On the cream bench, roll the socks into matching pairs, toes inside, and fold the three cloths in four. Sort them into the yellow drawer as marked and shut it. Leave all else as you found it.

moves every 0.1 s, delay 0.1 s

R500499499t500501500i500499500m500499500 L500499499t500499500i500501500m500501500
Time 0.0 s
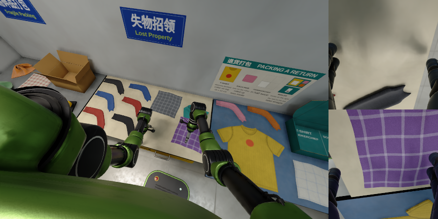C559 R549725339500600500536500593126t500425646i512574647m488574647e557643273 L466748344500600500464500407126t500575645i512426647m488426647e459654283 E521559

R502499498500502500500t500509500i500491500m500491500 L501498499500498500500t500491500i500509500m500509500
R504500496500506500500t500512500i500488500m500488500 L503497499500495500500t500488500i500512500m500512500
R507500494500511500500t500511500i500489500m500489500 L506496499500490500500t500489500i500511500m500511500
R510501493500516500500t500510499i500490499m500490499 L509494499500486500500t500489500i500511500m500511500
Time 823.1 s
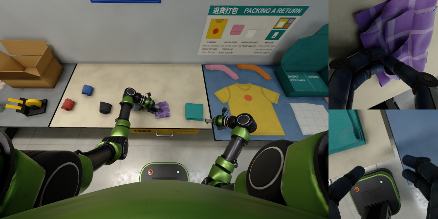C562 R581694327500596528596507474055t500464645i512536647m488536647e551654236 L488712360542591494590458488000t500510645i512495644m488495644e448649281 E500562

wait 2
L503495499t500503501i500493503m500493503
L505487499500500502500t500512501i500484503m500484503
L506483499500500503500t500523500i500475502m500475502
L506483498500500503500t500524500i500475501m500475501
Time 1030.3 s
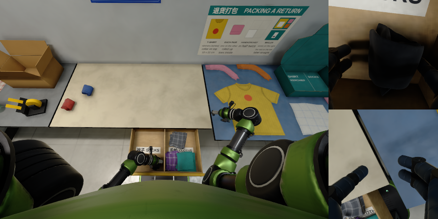C562 R593695341500595531592512462044t500469645i512530647m488530646e559655247 L484741275500600500600500499094t500556645i512445646m488445646e424645211 E500562

L498500499
hold
L498499499
L498499500
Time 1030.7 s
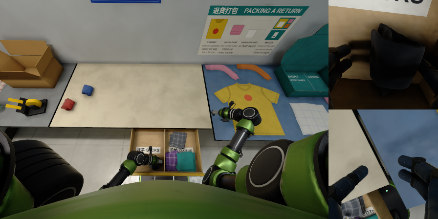C562 R593695341500595531592512462044t500469645i512530647m488530646e559655247 L483741275500600500600500499094t500556645i512445646m488445646e425645211 E500562

L497500500
L497500500
L497500499
L497500499
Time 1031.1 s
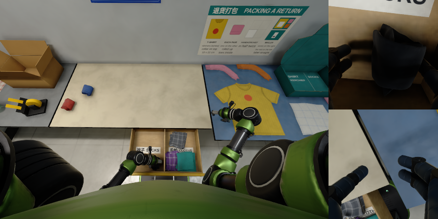C562 R593695341500595531592512462044t500469645i512530647m488530646e559655247 L482741275500600500600500499094t500556645i512445646m488445646e425645210 E500562

hold
hold
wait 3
L500496500
L500493500
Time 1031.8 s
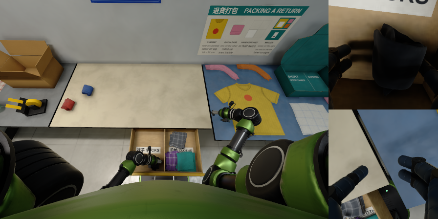C562 R593695341500595531592512462044t500469645i512530647m488530646e559655247 L482741275500600500600500499094t500556645i512445646m488445646e426645209 E500562

L500489499
L500486499
L500483499
L500481500
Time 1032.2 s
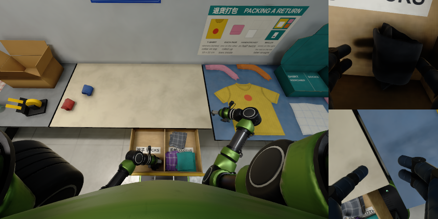C562 R593695341500595531592512462044t500469645i512530647m488530646e559655247 L482737275500600500600500499094t500556645i512445646m488445646e425644208 E500562

L500478500
L499476501
L499475502
L498475504
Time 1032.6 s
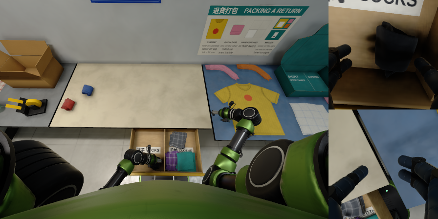C562 R593695341500595531592512462044t500469645i512530647m488530646e559655247 L482730275500600500600500499094t500556645i512445646m488445646e424643206 E500562

L499476506
L499479507
L499483507
L499486506
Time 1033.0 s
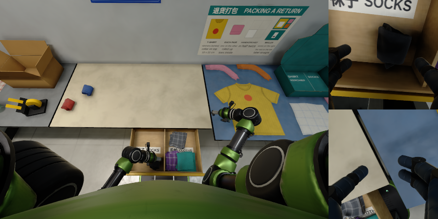C562 R593695341500595531592512462044t500469645i512530647m488530646e559655247 L481722277500600500600500499094t500556645i512445646m488445646e425642204 E500562

hold
L500496502
hold
hold
